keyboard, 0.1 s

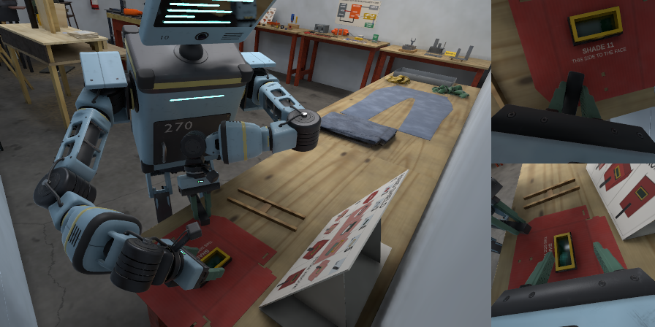R -53 555 459, 49 65 59, 77 0 -64, 75. L -87 584 658, 13 95 -29, -91 0 -41, 27. Base. Camera 1468, 4 52 85, 100 -7 0

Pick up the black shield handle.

L> a7 f1 s5 q4 x27
